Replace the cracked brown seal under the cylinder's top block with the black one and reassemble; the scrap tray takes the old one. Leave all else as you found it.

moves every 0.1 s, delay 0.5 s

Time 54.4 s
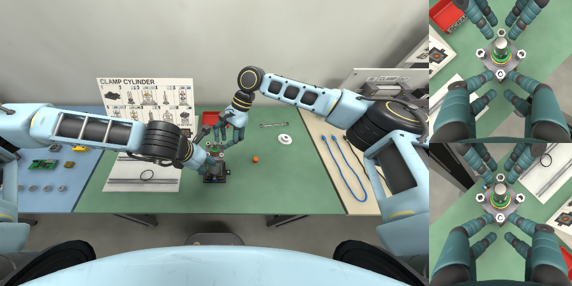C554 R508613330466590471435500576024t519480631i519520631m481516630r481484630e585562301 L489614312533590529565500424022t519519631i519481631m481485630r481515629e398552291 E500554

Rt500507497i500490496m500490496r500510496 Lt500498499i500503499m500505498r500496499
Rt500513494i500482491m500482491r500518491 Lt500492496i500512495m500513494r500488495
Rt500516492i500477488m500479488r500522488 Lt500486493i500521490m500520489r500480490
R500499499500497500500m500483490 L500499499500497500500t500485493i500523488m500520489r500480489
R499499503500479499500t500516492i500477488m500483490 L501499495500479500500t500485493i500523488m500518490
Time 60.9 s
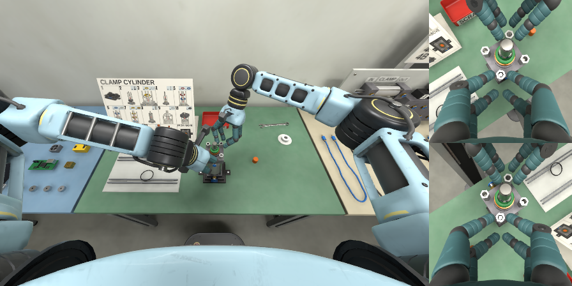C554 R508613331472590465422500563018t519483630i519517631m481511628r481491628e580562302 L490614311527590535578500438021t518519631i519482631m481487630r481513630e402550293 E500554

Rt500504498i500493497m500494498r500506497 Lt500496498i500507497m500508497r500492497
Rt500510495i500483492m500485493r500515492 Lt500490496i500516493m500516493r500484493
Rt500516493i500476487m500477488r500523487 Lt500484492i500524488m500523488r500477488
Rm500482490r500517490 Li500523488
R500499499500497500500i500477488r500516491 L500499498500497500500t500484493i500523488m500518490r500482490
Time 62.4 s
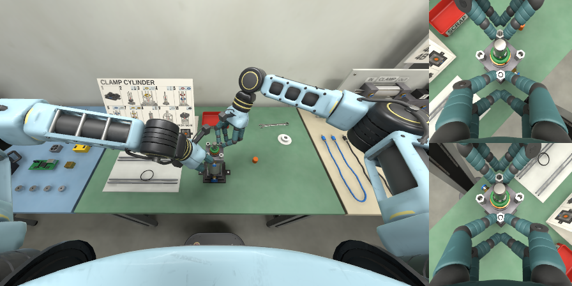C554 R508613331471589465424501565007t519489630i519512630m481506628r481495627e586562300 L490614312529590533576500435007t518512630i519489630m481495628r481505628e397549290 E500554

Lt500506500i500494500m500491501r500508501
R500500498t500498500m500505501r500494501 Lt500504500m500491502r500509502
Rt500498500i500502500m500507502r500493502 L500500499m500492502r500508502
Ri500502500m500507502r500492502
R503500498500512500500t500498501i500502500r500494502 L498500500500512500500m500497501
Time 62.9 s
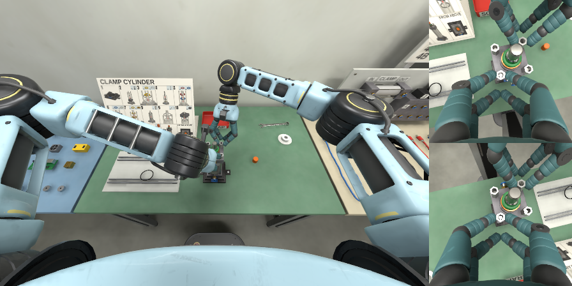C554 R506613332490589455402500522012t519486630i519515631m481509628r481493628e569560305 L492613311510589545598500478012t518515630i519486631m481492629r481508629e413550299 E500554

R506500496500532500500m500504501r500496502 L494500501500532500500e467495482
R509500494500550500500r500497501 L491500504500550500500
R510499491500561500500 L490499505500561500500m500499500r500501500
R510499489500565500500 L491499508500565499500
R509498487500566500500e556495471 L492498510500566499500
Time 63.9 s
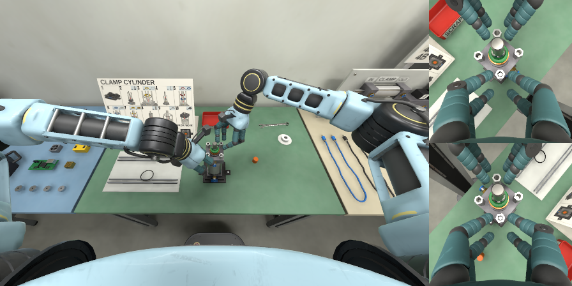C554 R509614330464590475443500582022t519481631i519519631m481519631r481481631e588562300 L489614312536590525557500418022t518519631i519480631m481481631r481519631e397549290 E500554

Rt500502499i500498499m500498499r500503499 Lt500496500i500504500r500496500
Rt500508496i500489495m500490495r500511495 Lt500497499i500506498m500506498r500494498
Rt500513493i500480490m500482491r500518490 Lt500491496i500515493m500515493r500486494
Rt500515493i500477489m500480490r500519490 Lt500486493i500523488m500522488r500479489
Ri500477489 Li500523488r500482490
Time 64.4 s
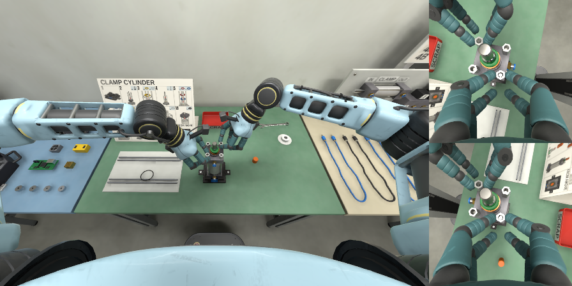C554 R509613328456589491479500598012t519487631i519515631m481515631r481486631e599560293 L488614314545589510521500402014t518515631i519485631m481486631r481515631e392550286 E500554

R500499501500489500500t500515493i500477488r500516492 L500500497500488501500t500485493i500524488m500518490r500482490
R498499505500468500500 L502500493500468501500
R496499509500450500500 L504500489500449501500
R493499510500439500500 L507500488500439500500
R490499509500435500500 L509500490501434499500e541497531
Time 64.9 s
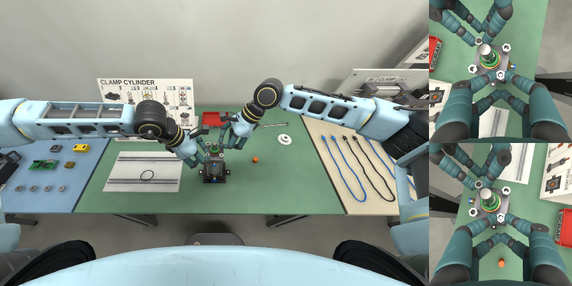C554 R509613328456589490479500598007t518489630i519512630m481506627r481495627e599560293 L488614314545589510521500402007t518512630i519488630m481495628r481506628e392550286 E500554

R489499507500433501500e430497524 L511499491501433499500e556499536
R490499504500445501500t500508497i500488495m500492496r500508496 L510499493501444499500t500492497i500512495m500509496r500491496e554500531
R493499502500466500500t500499500i500499500m500499500r500499500 L507499496t500499500i500499500m500500499r500499500
R499499499501497500500t500498500i500502500m500502500r500498500 L501500498501496500500t500502500i500498500m500498500r500502500
R505499496501527499500t500496500i500504500m500504500r500496500 L495500501500527500500t500504500i500496500m500496500r500504500
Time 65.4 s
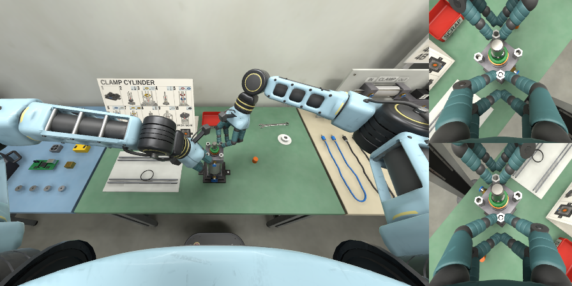C554 R508613331468589468431501572007t519489630i519512630m481506628r481495628e588562299 L489614312532590531569500428007t518511630i519488630m481495628r481506628e396548289 E500554

R509500493501549500500t500495500i500506500m500507501r500492501 L491500503500549500500t500506500i500495500m500492501r500508501
R511499491500561500500t500494500i500506500m500508502r500491502e563499478 L490499506500561500500t500507500i500495500m500490501r500509501
R510499489500565500500t500496500i500503500m500508502r500491502 L491499508500565499500t500503501m500491502r500508502
R509498487500567501500m500506502 L492498510501566499500
R506498488499555502500t500504500i500496500m500498501r500502501 L495498510501555498500t501491500i500504500m500502501r500498501
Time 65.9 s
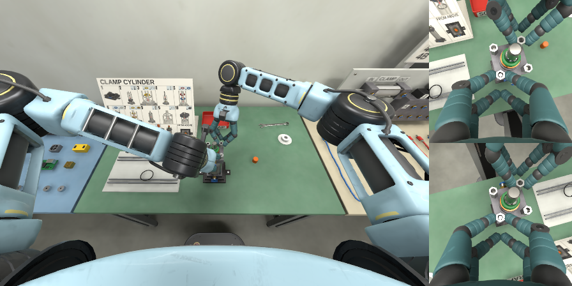C554 R506613332487589456404500529011t519486631i519514630m481508628r481493628e569561305 L492613311513589543596500472011t518514630i519486631m481493629r481508629e412548299 E500554

R503498492499535502500t500504501m500497501r500503501 L498497507501535497500t501495500
Ri500496501m500496501r500504501 Lt500495500m500504500r500496500
Rt500504500i500496500m500496500r500504500 L500499501500506499500t500497500i500504500m500504500r500496500
Rt500505500i500496501 Lt500499500i500501500m500501500r500499500
Rt500503499i500498499m500497499r500503499 Lt500496498i500506498m500506498r500493498
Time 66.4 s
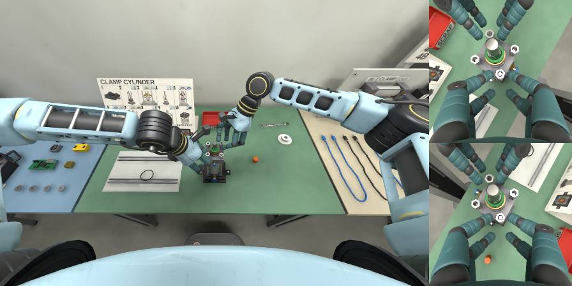C554 R509613329460590482459500591022t519481631i519519630m481517630r481483630e592560297 L488614313540590519542500409022t518519631i519481631m481483631r481517631e394548287 E500554

Rt500507497i500490496m500489496r500511496 Lt500490495i500515493m500515493r500485493
Rt500512494i500481491m500481491r500519491 Lt500484492i500523488m500522488r500477488
R499500501500489500500t500514493i500477488m500479489r500521489 L500500497500488500500e503494501
R498500505500469500500t500514493 L502500493500468500500t500485493i500523489m500517491
R496499508500450500500t500514494i500478489 L504499489500449500500i500522489
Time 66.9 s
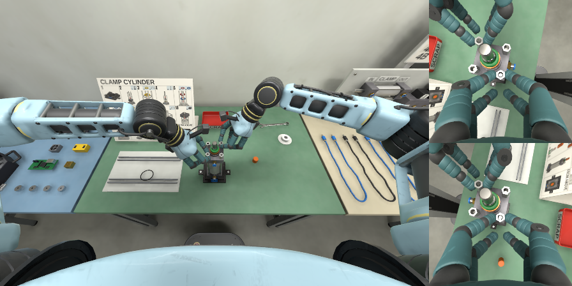C554 R509613328456589490479500598011t519487631i519514631m481512631r481488631e599559293 L488613314545589510521500402011t519513631i519486631m481487631r481513631e392549286 E500554

R493499509500439500500 L507499488500439500500
R490499509500434501500 L509499489500434499500
R489499507500433501500e431497524 L511499491501433499500
R490499504500445501500t500507497i500488495m500491496r500509496 L510499493501444499500t500492497i500512495m500509496r500491496
R493499501501466500500t500499500i500499500m500499500r500499500 Lt500499500i500499500m500500499r500499500
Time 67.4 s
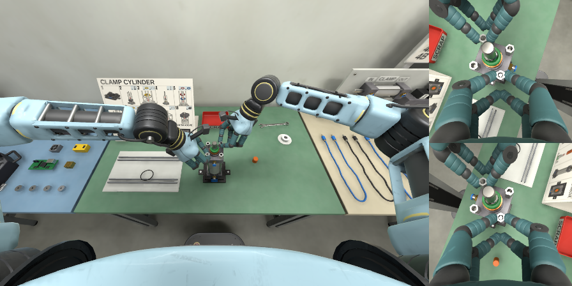C554 R509613329459589482461500592007t519489630i519512630m481505629r481495629e596560295 L488614314541589518540500408007t519511630i519488630m481494628r481505628e393548286 E500554

R499499498501497500500t500498500i500502500m500502500r500498500 L501499498501496500500t500502500i500498500m500498500r500502500
R505499496501527499500t500496500i500504500m500504500r500496500 L495500501500527500500t500504500i500496500m500496500r500504500
R509499494501550499500t500494500i500507500m500509500r500492500e552502486 L491500503500549500500t500506500i500495500m500493501r500508501e452497472
R511499491500561500500t500493500m500510501r500491501e561501479 L490500505500561500500t500506501i500495501m500491502r500509502
R510499489500565501500t500497500i500503500m500508501r500492501e563496473 L491498508500565499500t500503501m500492502r500508502
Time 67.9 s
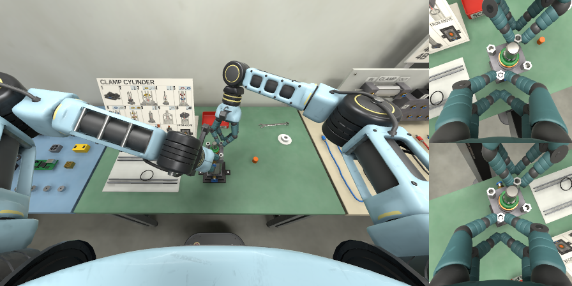C554 R506613332486589456404500529008t519488630i519513630m481506629r481494629e572561305 L491613311513589543596500471008t519512630i519488630m481494628r481506628e409547297 E500554

R509499487500566501500m500505501r500494501e556496471 L493498510500566499500r500506501
R506499488499555502500t500509500i500496500m500498501r500502501e542496475 L495497510501555498500t500495500i500505500m500502501r500497501
R503498492499535502500t500506501m500497501r500503501 L498497507501535497500i500505500m500503501r500496501
Lt500495500i500505500m500504501
R500499498t500503500i500496500m500496500r500504500 Lm500502500r500499500
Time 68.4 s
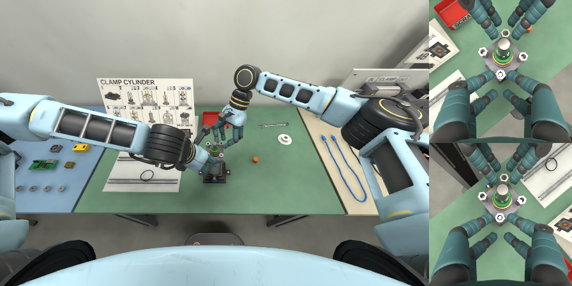C554 R508613330470590468428500570022t519481630i519519631m481515630r481485630e583561302 L490614311530590532572501430021t519519631i519482631m481486630r481514630e401547292 E500554

Ri500496500m500496500 Lt500495498i500507497m500507497r500493497
Rt500501500i500496500m500497500r500503500 Lt500490496i500516493m500515493r500484493
Rt500504498i500496498m500495498r500505498 L500500499t500485493i500523488m500522489r500477488
Rt500511496i500486494m500487494r500514494 Lt500485493i500524488m500518490
Rt500516492i500479489m500480489r500521489 Lt500485493i500524488m500517491r500483490
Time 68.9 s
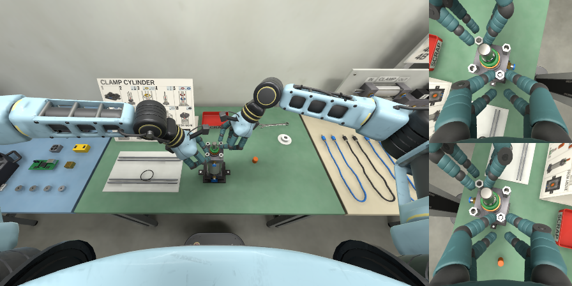C554 R509613328456589490479500598013t519486631i519516631m481514631r481486631e599560293 L488613314544589510521500402012t519514631i519485631m481486631r481513631e393547286 E500554

Rr500517491
R499499501500489500500t500514493m500485492 L501499497500489500500
R498499506500469500500t500513494i500480490r500514492 L502499493500468501500
R495499509500450500500t499514494i500479490r500515492 L504500489500450501500
R493499510500439500500 L507500488500439500500
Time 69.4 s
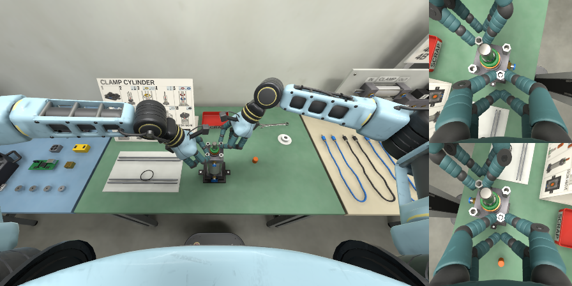C554 R509613328456589490479500598008t519489631i519513630m481506629r481494629e599560293 L488614314545589510521500402007t519511630i519488630m481494628r481505628e393547286 E500554

R490499509500435500500e438500527 L509499489501434499500
R488500507500433500500e430498524 L511499491501433499500
R490499504500445500500t500507498i500489496m500492497r500507497e440497517 L510499493502444499500t500492497i500512495m500509496r500491496
R493499501500466500500t501500500i500499500m500499500r500499500e462497509 L507499496t500499500i500499500m500500499r500499500
R499499499500497500500t500498500i500502500m500502500r500498500e495500501 L501499498501496499500t500502500i500498500m500498500r500502500
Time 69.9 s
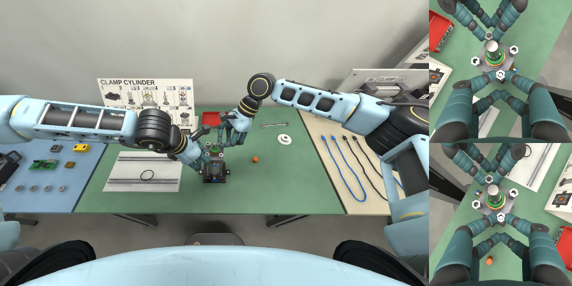C554 R509613330463589475445500584007t519489630i519513630m481506628r481495628e593561297 L489614313537590524554500416007t519511630i519488630m481494628r481505628e394546287 E500554

R505499496501527500500t500496500i500504500m500504500r500496500e528501494 L495500501500527500500t500504500i500496500m500496500r500504500
R509500494501549500500t500494500i500507500m500508501r500492501e551503486 L491500503500549500500t500506500i500495500m500493501r500508501
R510499491501561500500t500494499m500509501r500491501e561502479 L490500505500561500500t500507500i500495500m500492502r500510502
R510499489500566500500t500496500i500502500m500508502r500492502e561498474 L491498508500565499500t500503500m500492502r500509502
R509499487499567501500m500506501r500494501e556496471 L492498510500566499500
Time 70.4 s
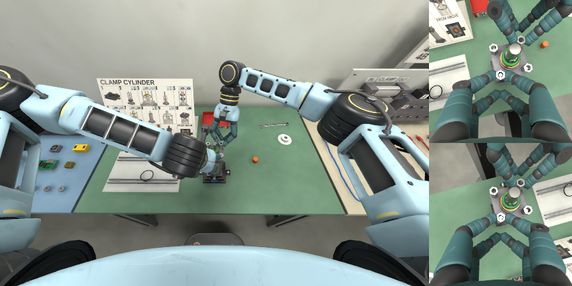C554 R506613332489589455403500524009t519488631i519514631m481507629r481493629e570561305 L492613310511589544597500476009t519512631i519487631m481493628r481506629e412545299 E500554

R506499488499555502500t500504500i500496500m500498501r500502501e544495474 L495497510501555498500t500493501i500504500m500502501r500497501
R503498492499535502500t500504500 L498497508501535497500t500497501m500503501r500496501
Rt500504500i500496500 Lt500496500m500504500r500496500
R500499498t500504500i500496500m500496500r500504500 Lt500496500i500504500m500504500r500496500
Rt500504500i500496500 Li500504500
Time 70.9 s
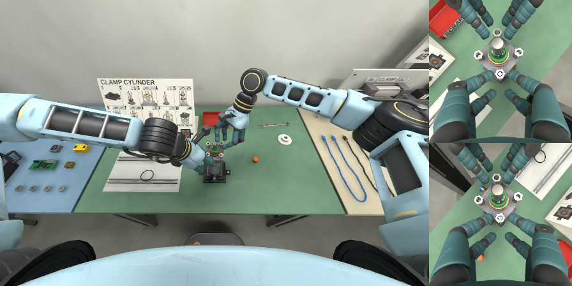C554 R509613330464590475443500582023t519481631i519520631m481516630r481484630e588561300 L489614312536590525557500418022t519520630i519481631m481484630r481516630e398545289 E500554

Rt500502500i500498500m500499500r500501500 Lt500496498i500506498m500506498r500493497
Rt500504498i500494497m500493497r500507497 Lt500491495i500514494m500514494r500486493
Rt500510496i500484493m500484493r500516493 Lt500485493i500521489m500520489r500479489
Rt500515492i500476487m500477487r500523487 Lt500486493i500522489m500518490r500482490
Rt500514493i500477488m500482490r500518490 Lt500486493
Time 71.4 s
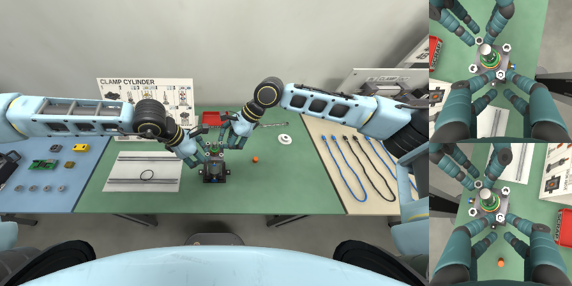C554 R509613328456589491479500598012t519486631i519514631m481513631r481487631e599559293 L488613314545589510521500402011t519514631i519486631m481487631r481512631e393546285 E500554

R500499501500489500500t500515493i500477488m500482490r500518490 L501499496500489501500
R498499505500468500500 L502500492500468501500m500517490
R496499509500450500500 L504500489500449501500i500521488
R493499509500439500500 L507500488500438500500
R491499508500435500500e438501527 L509499489500434499500
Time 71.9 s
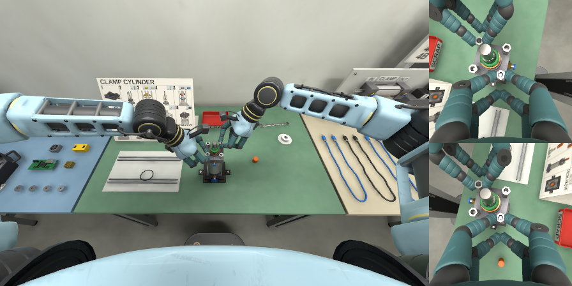C554 R509613328456589490479500598007t519489630i519512630m481505628r481495628e599559293 L488613314545589510521500402007t519512630i519488630m481494628r481505628e393546285 E500554

R489499507500433501500e432497523 L511499491501433498500
R490499504500445501500t500507497i500488495m500491495r500509495 L510499493502445499500t500493498i500511496m500509496r500491496
R493499501500466500500t500499500i500499500m500500499r500500499 L507499495502466499500t500499500i500499500m500500501r500499500
R499499499501497500500t500498500i500502500m500502500r500498500 L501499498501496500500t500502500i500497500m500498500r500502500
R505499496501527500500t500496500i500504500m500504500r500496500 L495499501500527500500t500503500i500496500m500496500r500504500
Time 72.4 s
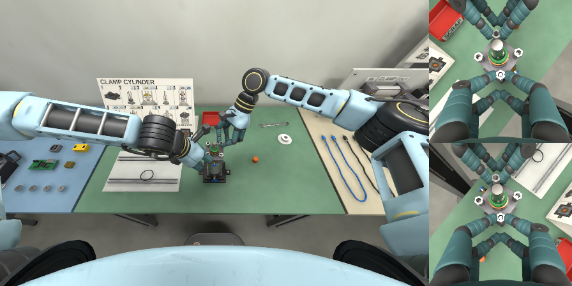C554 R508613331468589468431501572007t519489630i519512630m481505628r481495628e589561299 L489613312531590531569501428007t519512629i519488630m481494628r481505628e397544289 E500554

R509499494501549500500t500495500i500506500m500508501r500492501e553502485 L491500503500549500500t500504500i500497500m500496499r500504500
R511499491500561500500t500494501i500506501m500509502r500491502e563500478 L490500505500561500500r500503500
R510499489500565500500t500497501i500503501m500508502r500492502e561498474 L491499508500565499500m500495501r500506501
R509499488500567501500m500506502r500494502e556495471 L493498511500566499500t500501501i500498501m500494502r500507502
R506498488499556502500t500504500i500495500m500498501r500502501 L496497510500555498500t500497501i500503501m500500502r500500502
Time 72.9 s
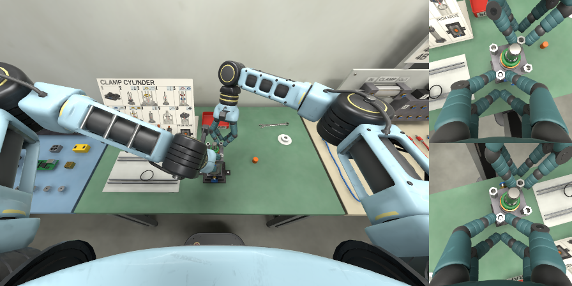C555 R506613332487589456404500529011t519486630i519514630m481507628r481493628e569561305 L491614311513589544596500472012t519514630i519486630m481492629r481507629e413544299 E500554

R503498491499535502500t500505500 L498497507501535497500i500503501r500499502
R501499495499516502500i500495500m500495500r500504500 Lt500495500i500504500m500503501r500497501
Rt500505500i500495500m500496500r500504500 Lt500499500i500501500m500501500r500499500
Rt499502499i500496499m500496499r500504499 Lt500495498i500509497m500507497r500492497
Rt499507497i500488495m500489495r500512495 Lt500489495i500518492m500516492r500483492
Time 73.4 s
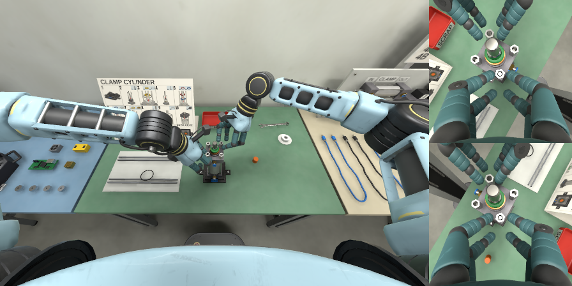C554 R509613329460590482459500591022t519481631i519519631m481517631r481483631e592560297 L488614313539590518542500409018t519517631i519483630m481486630r481514630e395544288 E500554

Rt500513494i500479490m500481490r500519490 Lt500483492i500525487m500523487r500476487
Rt500515493i500476487m500479489r500521489 Lm500519490r500481489
R500499501500489500500m500483491r500517491 L501500496500489501500
R498499505500468499500i500476488m500483491r500517491 L502500492500468501500
R496499508500450500500t500514494 L504500489500450501500
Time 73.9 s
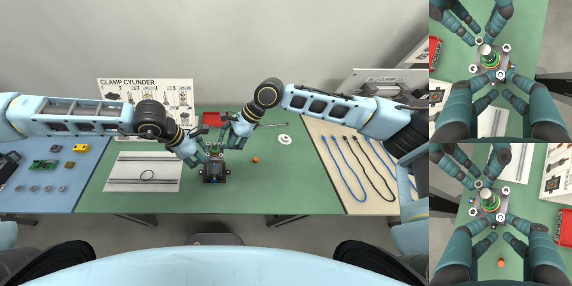C554 R509613328455589491479500598010t519487631i519513631m481511630r481489630e599559293 L488613314545589510521500402009t519513631i519487631m481491629r481508630e393545286 E500554

R493499509500439500500i500476487 L507500488500439500500
R491499508500435501500e437501528 L509499489500434499500
R489499506500433501500e430497525 L511499491501432498500
R490499504500445501500t500507497i500487495m500491496r500509496 L511499493502444499500t500492497i500512495m500509496r500491496
R493498501501466500500t500499500i500499500m500500499r500500499 L507499496502466499500t500499500i500499500m500500499r500499500
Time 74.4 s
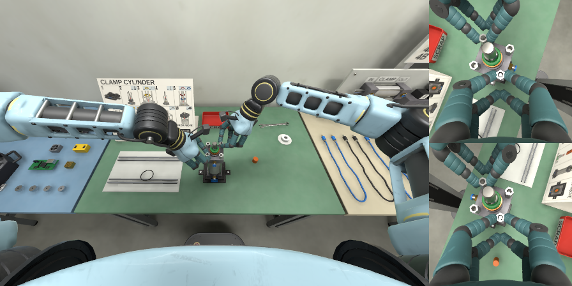C554 R509613329459589482461500592007t519489630i519512631m481505628r481495628e597560295 L488613313541589518540501408007t519511630i519488630m481494628r481505628e394545286 E500554

Rt500498500i500502500m500502500r500498500 Lt500502500i500498500m500498500r500502500
Rt500496500i500504500m500504500r500496500 Lt500504500i500496500m500496500r500504500
Rt500494500i500506500m500508501r500492501 L500499498500499500500t500506500i500495500m500493501r500509501
R501500499500500500500t500494501m500509502r500491502 Lt500506500i500494500m500491501r500510501
Rt500497501m500508502r500492502 L500500499t500503501i500496501m500492502r500509502
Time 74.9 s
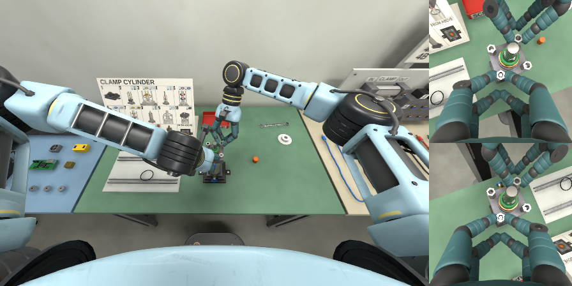C554 R506613332486589456404500529008t519488630i519512631m481506628r481494628e573560305 L491613311513589543596500471008t519512630i519488630m481494629r481505629e410543297 E500554

Rm500506502r500494502 Li500498500r500506501
Lm500497501
Lm500498501
R502499498500512500500 L498500500500511500500
R506500496500532500500m500501500r500499500 L494500502500531500500r500501500
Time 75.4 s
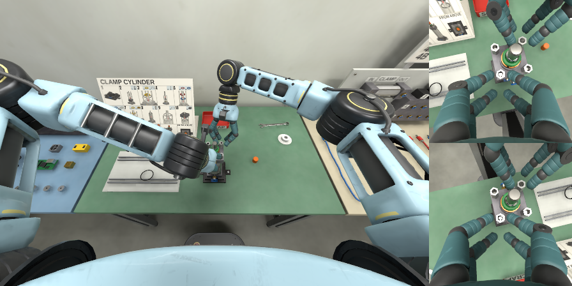C554 R506613332490589456402500522021t519481631i519518631m481514630r481486630e569560305 L492613310510589545598500478021t519519630i519481631m481485630r481515630e414543299 E500554

R510500494500550500500e553501485 L491500504500550500500m500499500
R511499492500561500500 L490499506500561500500
R510498489500565500500 L491498508500565499500
R508498488500566501500 L492498510500566499500
R506498489500555502500t500505500i500495500m500495500r500505500 L495498510501555498500t500494500i500504500m500505500r500495500
